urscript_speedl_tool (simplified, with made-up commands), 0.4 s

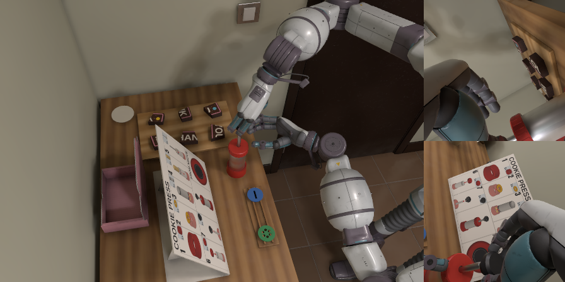R 93 905 751, -24 96 17, -56 0 -83, 33, tips 22 31 153, 30 85 155, 6 83 154. L 140 992 769, -98 5 -19, 19 -1 -98, 40, tips 22 -28 153, 30 -88 154, 6 -88 154. Base. Camera 2022, 0 80 60, 100 0 0

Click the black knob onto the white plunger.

right: speedl(in_tool([0.008, 0.015, 0.032, -0.02, 0.11, 0.01]), a=5)
right: rq_move(219)
right: set_thumb([0.006, 0.043, -0.025])
right: set_index([-0.001, -0.031, -0.015])
right: set_middle([0.000, -0.017, -0.007])
left: speedl(in_tool([-0.021, 0.031, 0.079, 0.00, 0.00, 0.00]), a=5)
left: rq_move(174)
left: set_thumb([0.000, -0.006, 0.000])
left: set_index([0.000, 0.004, 0.000])
left: set_middle([0.000, 0.006, 0.000])
set_base([0.000, 0.000, 0.000])
